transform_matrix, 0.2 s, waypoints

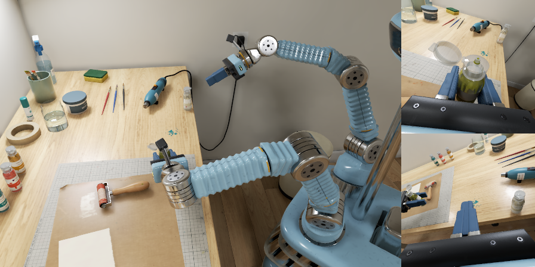R 552 195 193, 52 71 -47, 73 -65 -18, 0. L 492 501 88, 78 -53 -34, -56 -83 1, 36. Camera -43 998 731, 49 -62 -61, -78 -62 0
right matrix: 0.439 0.735 0.517 0.552 0.251 -0.653 0.715 0.195 0.863 -0.184 -0.471 0.193; gripper: 0.000
left matrix: 0.288 -0.555 0.780 0.492 -0.177 -0.831 -0.527 0.501 0.941 0.014 -0.338 0.088; gripper: 0.036

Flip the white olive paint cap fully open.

right matrix: 0.438 0.735 0.518 0.552 0.251 -0.653 0.714 0.195 0.863 -0.183 -0.471 0.192
left matrix: 0.311 -0.410 0.858 0.474 -0.128 -0.912 -0.389 0.552 0.942 0.011 -0.336 0.085; gripper: 0.027
